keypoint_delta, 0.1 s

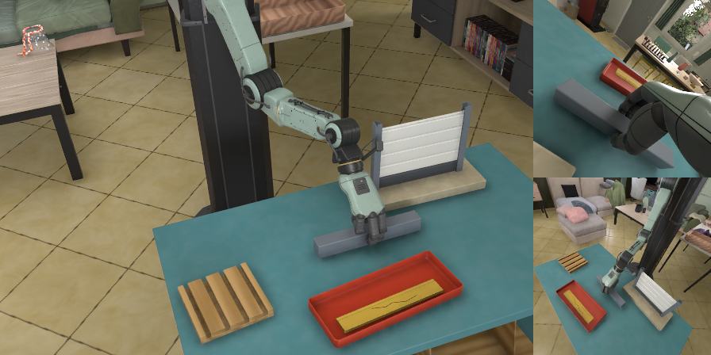R 188 1064 1147, 0 100 0, 30 0 -95, 32, tips 20 30 148, 31 81 149, 9 81 150, -13 48 76. Camera 1900, -4 61 79, 100 7 0

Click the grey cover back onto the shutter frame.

R502477502505500485496500513t503527492i499486496m499485495r500500498
